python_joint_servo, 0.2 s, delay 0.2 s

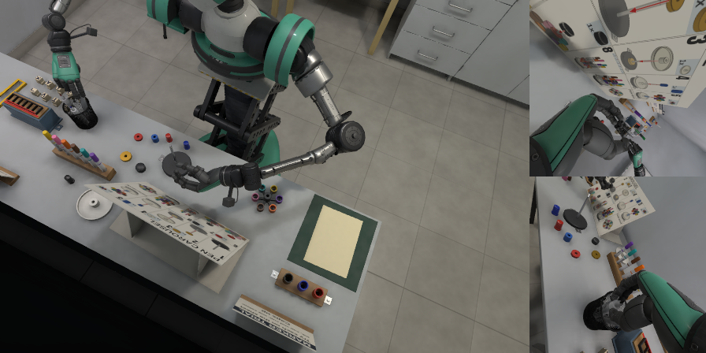R joints 58 115 -69 119 131 -37 -65, 376 -418 138, 14 -5 -99, 68 73 6, 10, tips 15 34 123, 23 60 125, 6 60 125, -10 40 59, -21 39 53. L joints 30 58 -32 115 109 -44 108, 480 75 202, 11 -97 22, -32 18 93, 32, tips 15 -23 124, 23 -70 125, 6 -70 125, -10 -40 66, -21 -39 60. Torso joints 235. Base. Camera 773 451 1072, -42 -15 -90, -47 88 7
right.servo_j([1.021, 2.003, -1.213, 2.079, 2.282, -0.652, -1.139])
right.gripper.move(0.010)
right.move_thumb(0.015, 0.034, 0.123)
right.move_index(0.023, 0.060, 0.125)
right.move_middle(0.006, 0.060, 0.125)
right.move_ring(-0.010, 0.040, 0.059)
right.move_little(-0.021, 0.039, 0.053)
left.servo_j([0.529, 1.017, -0.566, 2.001, 1.904, -0.772, 1.893])
left.gripper.move(0.032)
left.move_thumb(0.015, -0.023, 0.124)
left.move_index(0.023, -0.070, 0.125)
left.move_middle(0.006, -0.070, 0.125)
left.move_ring(-0.010, -0.040, 0.066)
left.move_little(-0.021, -0.039, 0.060)
torso.move(0.235)
base.move(0.000, 0.000, 0.000)

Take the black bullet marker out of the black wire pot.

right.servo_j([1.062, 2.070, -1.017, 2.088, 2.316, -0.848, -0.984])
right.gripper.move(0.000)
right.move_thumb(0.016, 0.045, 0.120)
right.move_index(0.022, 0.055, 0.123)
right.move_middle(0.006, 0.055, 0.122)
right.move_ring(-0.010, 0.041, 0.057)
right.move_little(-0.021, 0.040, 0.051)
left.servo_j([0.530, 1.015, -0.568, 1.999, 1.903, -0.772, 1.894])
left.move_index(0.023, -0.070, 0.126)
left.move_ring(-0.010, -0.041, 0.066)
left.move_little(-0.020, -0.039, 0.060)
